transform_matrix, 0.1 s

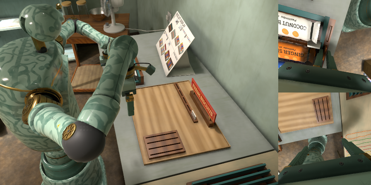R 370 -244 314, 0 0 -100, 0 -100 0, 110. L 362 306 54, 0 0 -100, -100 4 0, 12. Base. Camera 294 -793 838, 16 73 -66, 97 -24 -3
right matrix: 1.000 0.000 -0.001 0.370 0.000 -1.000 0.000 -0.244 -0.001 0.000 -1.000 0.314; gripper: 0.110
left matrix: -0.043 -0.999 0.005 0.362 -0.999 0.043 -0.001 0.306 0.001 -0.005 -1.000 0.054; gripper: 0.012
base: 0.000 0.000 0.000

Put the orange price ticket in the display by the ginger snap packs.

left matrix: -0.041 -0.999 0.006 0.362 -0.999 0.041 -0.002 0.306 0.002 -0.006 -1.000 0.062; gripper: 0.018
